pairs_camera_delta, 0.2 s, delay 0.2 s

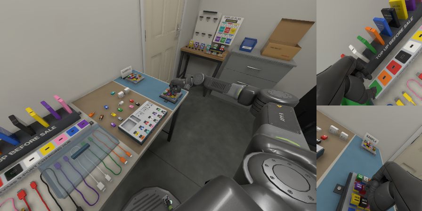R 92 -97 748, -32 57 76, -69 -69 22, 0, tips 21 44 80, 18 46 124, 6 44 74, -10 41 66, -22 39 60. L -577 266 237, -5 70 71, 64 57 -51, 10, tips 15 -29 124, 16 -64 125, 6 -43 74, -10 -40 66, -21 -39 60. Base. Head -29 40. Camera 508, 5 -70 -71

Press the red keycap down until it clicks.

R: position x=+1 y=+1 z=-4 rotation rx=-1.0 ry=+0.5 rz=-1.1 thumb thumb_x=+0 thumb_y=+1 thumb_z=+0 index index_x=+0 index_y=+2 index_z=+0 middle middle_x=+0 middle_y=+0 middle_z=+0 ring ring_x=+0 ring_y=+0 ring_z=+0 little little_x=+0 little_y=+0 little_z=+0 | L: position x=+1 y=-2 z=+1 rotation rx=-0.1 ry=+0.0 rz=+0.0 grip=+1 thumb thumb_x=+0 thumb_y=+0 thumb_z=+0 index index_x=+0 index_y=+0 index_z=+0 middle middle_x=+0 middle_y=+0 middle_z=+0 ring ring_x=+0 ring_y=+0 ring_z=+0 little little_x=+0 little_y=+0 little_z=+0 | base forward=+0 left=+0 turn_left=+0.0
